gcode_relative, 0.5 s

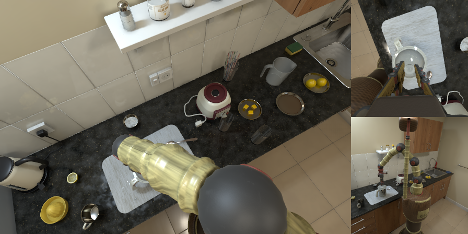R 425 376 218, -1 0 -100, 100 3 -1, 29. Base. Camera 226 237 1062, 42 -5 -90, -23 -97 -5

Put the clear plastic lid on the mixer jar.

G91 G1 X-0.5 Y-1.4 Z-7.6 A0.0 B0.0 C0.0 S0.0
